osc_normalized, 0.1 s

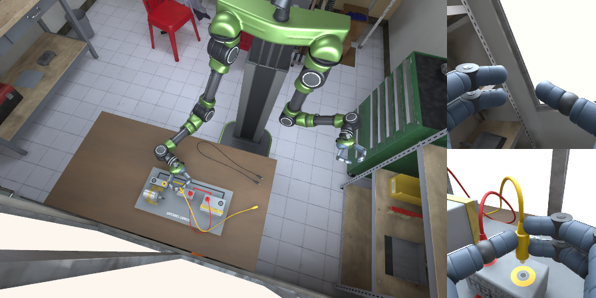R 705 -253 965, 87 49 0, 49 -87 8, 4, tips 0 -11 128, 12 10 130, -12 11 131. L 376 531 1123, 92 37 12, 38 -81 -45, 24, tips 0 21 130, 12 -20 131, -12 -20 131. Base. Camera 939 -5 2095, -42 -8 -91, -28 96 4

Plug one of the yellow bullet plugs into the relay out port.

[0.003, 0.004, -0.022, 0.000, 0.000, 0.000, 1.00, 0.000, 0.000, 0.000, 0.000, 0.000, 0.000, 0.000, 0.000, 0.000, 0.000, 0.000, 0.000, 0.000, 0.000, 0.000, 0.62, 0.000, 0.000, 0.000, 0.000, 0.000, 0.000, 0.000, 0.000, 0.000, 0.000, 0.000, 0.000]
